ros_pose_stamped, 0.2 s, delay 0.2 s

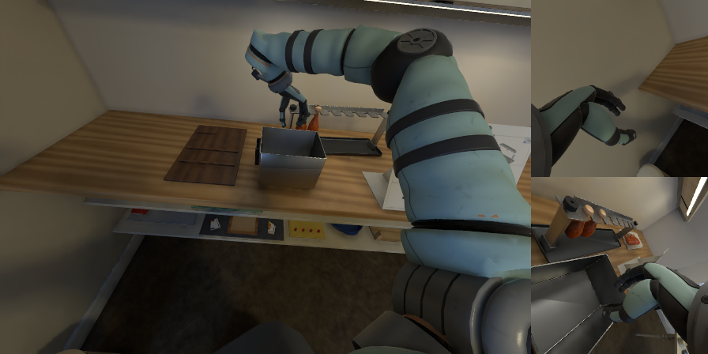R 560 -351 1098, -14 2 -99, -16 -99 0, 38, tips 12 14 104, 20 64 105, 5 65 105. L 461 280 1181, 25 2 -97, -71 -68 -20, 36, tips 13 -15 104, 20 -64 105, 5 -64 105. Base. Head -27 36. Camera 151 -33 1348, 62 -37 -69, -45 -89 7
right_pose: {position: {x: 0.5601, y: -0.3506, z: 1.0977}, orientation: {x: -0.994, y: 0.081, z: 0.070, w: 0.004}}
right_gripper: {position: 0.0381}
right_thumb: {thumb_x: 0.0125, thumb_y: 0.0139, thumb_z: 0.1042}
right_index: {index_x: 0.0203, index_y: 0.0643, index_z: 0.1053}
right_middle: {middle_x: 0.0053, middle_y: 0.0650, middle_z: 0.1054}
left_pose: {position: {x: 0.4607, y: 0.2798, z: 1.1811}, orientation: {x: -0.909, y: 0.396, z: -0.114, w: 0.059}}
left_gripper: {position: 0.0361}
left_thumb: {thumb_x: 0.0127, thumb_y: -0.0150, thumb_z: 0.1041}
left_index: {index_x: 0.0201, index_y: -0.0637, index_z: 0.1049}
left_middle: {middle_x: 0.0052, middle_y: -0.0636, middle_z: 0.1049}
base: {forward: 0.0000, left: 0.0000, turn_left: 0.000}
head: {pan: -0.470, tilt: 0.627}

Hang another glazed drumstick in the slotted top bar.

right_pose: {position: {x: 0.5609, y: -0.3550, z: 1.0957}, orientation: {x: -0.994, y: 0.081, z: 0.071, w: 0.005}}
right_gripper: {position: 0.0377}
right_thumb: {thumb_x: 0.0126, thumb_y: 0.0137, thumb_z: 0.1042}
right_index: {index_x: 0.0202, index_y: 0.0644, index_z: 0.1053}
right_middle: {middle_x: 0.0052, middle_y: 0.0647, middle_z: 0.1046}
left_pose: {position: {x: 0.4617, y: 0.2751, z: 1.1818}, orientation: {x: -0.909, y: 0.396, z: -0.113, w: 0.062}}
left_gripper: {position: 0.0362}
left_thumb: {thumb_x: 0.0132, thumb_y: -0.0149, thumb_z: 0.1042}
left_index: {index_x: 0.0202, index_y: -0.0642, index_z: 0.1053}
left_middle: {middle_x: 0.0049, middle_y: -0.0634, middle_z: 0.1050}
base: {forward: 0.0054, left: -0.0543, turn_left: -0.027}
